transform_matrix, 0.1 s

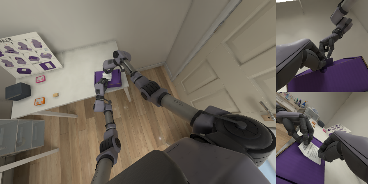R 677 -16 901, 14 31 -94, 39 86 34, 0, tips 15 41 124, 21 51 125, 5 49 125, -12 41 60, -27 39 54. L 621 24 892, 64 -65 -41, -46 10 -88, 0, tips 15 -39 124, 21 -49 125, 5 -52 125, -12 -43 56, -28 -40 51. Base. Camera 205 -27 1583, 27 -16 -95, -52 -86 0
right matrix: -0.910 0.389 0.141 0.677 0.414 0.857 0.307 -0.016 -0.001 0.338 -0.941 0.901; gripper: 0.000; thumb: 0.015 0.041 0.124; index: 0.021 0.051 0.125; middle: 0.005 0.049 0.125; ring: -0.012 0.041 0.060; little: -0.027 0.039 0.054
left matrix: -0.614 -0.463 0.639 0.621 -0.752 0.100 -0.651 0.024 0.238 -0.880 -0.410 0.892; gripper: 0.000; thumb: 0.015 -0.039 0.124; index: 0.021 -0.049 0.125; middle: 0.005 -0.052 0.125; ring: -0.012 -0.043 0.056; little: -0.028 -0.040 0.051
base: 0.000 0.000 0.000

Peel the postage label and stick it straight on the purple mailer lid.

right matrix: -0.909 0.392 0.143 0.676 0.418 0.855 0.307 -0.015 -0.002 0.339 -0.941 0.885; gripper: 0.001; thumb: 0.016 0.044 0.123; index: 0.021 0.048 0.124; middle: 0.005 0.048 0.124; ring: -0.011 0.042 0.060
left thumb: 0.017 -0.049 0.120; index: 0.020 -0.042 0.122; middle: 0.005 -0.050 0.124; little: -0.028 -0.041 0.051
